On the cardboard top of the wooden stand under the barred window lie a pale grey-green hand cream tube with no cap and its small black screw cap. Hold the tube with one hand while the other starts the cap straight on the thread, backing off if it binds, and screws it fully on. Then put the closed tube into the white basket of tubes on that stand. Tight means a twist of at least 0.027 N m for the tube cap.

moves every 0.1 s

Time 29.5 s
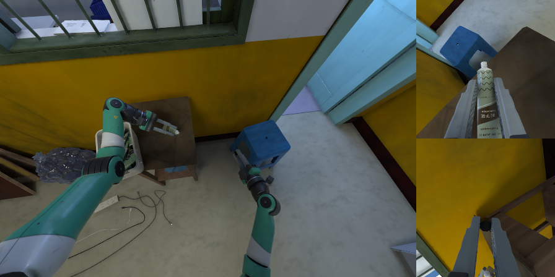C564 R532653313470539587467581452016e530623202 L462646335576565496460541418024e424606279

R428484511510478488500 L498504477508517493500
R427484508510478488500 L499503484505511495500
R426484506511478489500
R426484504511478489500 L500501496501503499500
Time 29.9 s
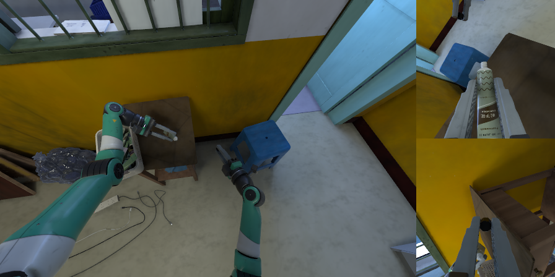C564 R510648316455534583488589456016e526622205 L462647329578561489451549428024e423607278

R426484502511478489500
R425483500511478489500
R426485498511479490500
R433488499510481492500
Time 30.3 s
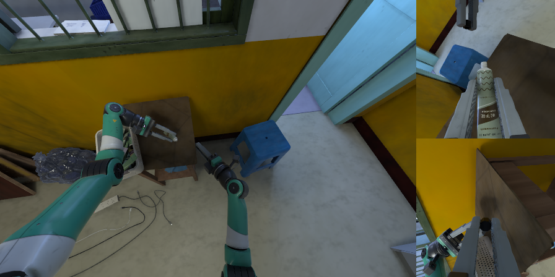C564 R487643316441532575508594466016e521620210 L462647328578561488450550429024e423607278

R443492502508485494500
R460497505505490496500
R474500507
hold
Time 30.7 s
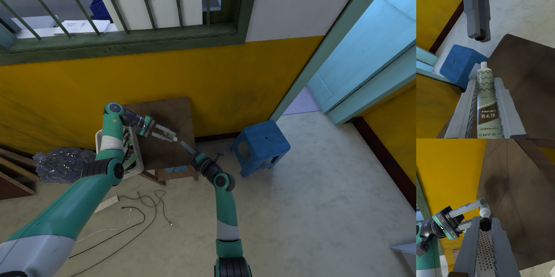C564 R472641317433530568517595475016e517617215 L462647329578561488450550429024e423607278

hold
hold
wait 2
R499501501
R497502503
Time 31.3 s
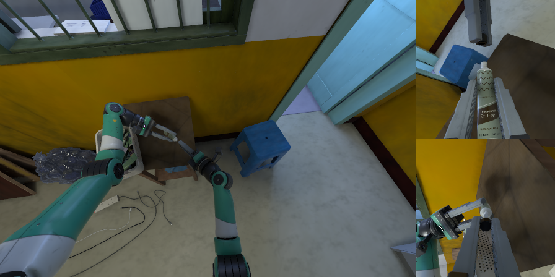C564 R471642318433530568517595475016e516616216 L462647328578561488450550429024e423607278

R496502504
R495503505
R495503505
R494503505
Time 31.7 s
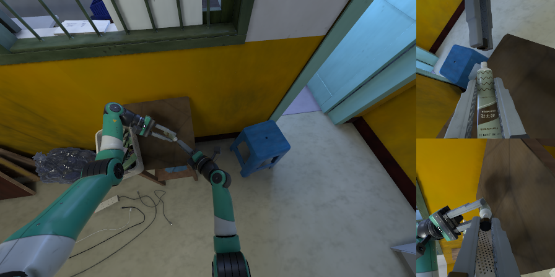C564 R470643319433530568517595475016e516615217 L462647328578561488450550429024e423607278

R494502505
R495503505
R495502506
R495502506
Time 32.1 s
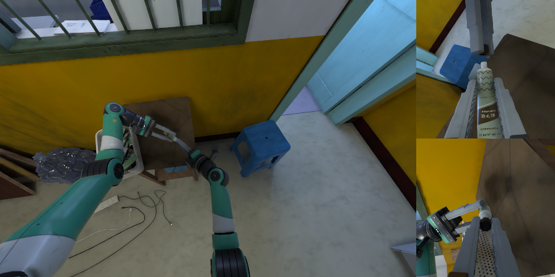C564 R468643321433530568517595475016e515613219 L462647328578561488450550429024e423607278

R495502506
R495503505
R495502505
R495503505
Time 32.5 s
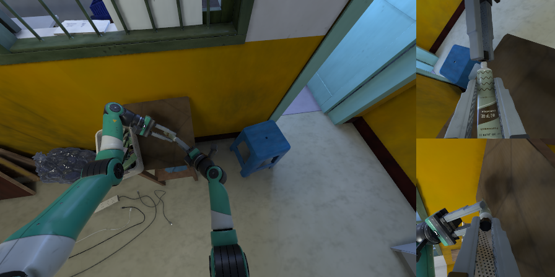C564 R467644323433530568517595475016e514611222 L462647328578561488450550429024e423607278

R494502505
R495502506
R496502505
hold
